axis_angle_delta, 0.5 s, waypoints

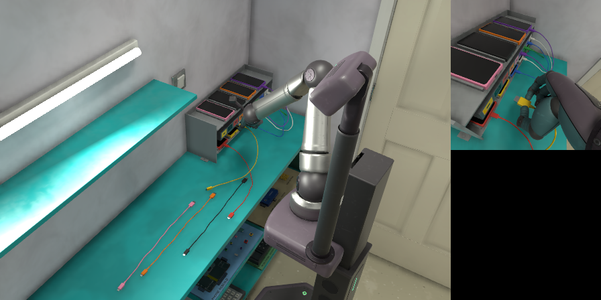R 532 -261 997, 44 5 -90, 10 -100 0, 5, tips 18 33 106, 18 60 108, 6 45 63, -10 43 56, -22 42 51. Base. Camera -342 1022 2165, 46 -61 -64, -79 -61 1

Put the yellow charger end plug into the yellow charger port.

position: 4.3 1.1 -7.4; rotation: -0.36 0.82 -0.45 0.1; gripper: 0.0; thumb: 0.1 0.5 -0.2; index: 0.1 -0.6 -0.3; middle: 0.0 0.0 0.0; ring: 0.0 0.0 0.0; little: 0.0 0.0 0.0
base: 0.0 0.0 0.0
